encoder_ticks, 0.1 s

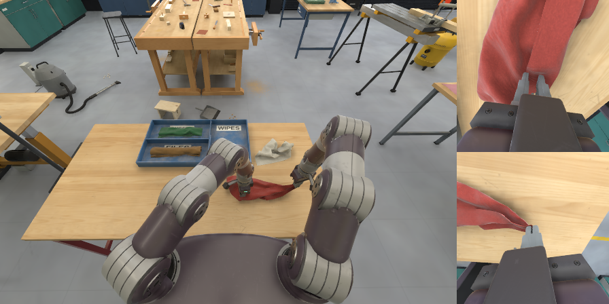R joints 22 53 19 90 0 17 -40, 440 -341 885, 1 0 -100, 31 -95 0, 2. L joints -35 72 9 76 1 22 -46, 427 -73 819, -1 0 -100, -99 -16 1, 19. Torso joints 821. Base. Head 0 52. Camera 19 -2 1689, 61 0 -79, 0 -100 0
2297,2652,2259,3077,2053,2246,1592,2,1646,2872,2152,2913,2060,2303,1522,19,821,0,0,2048,2048,2640

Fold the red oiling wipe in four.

2297,2652,2259,3077,2052,2246,1593,0,1646,2878,2152,2908,2060,2300,1522,19,821,0,0,2048,2048,2640
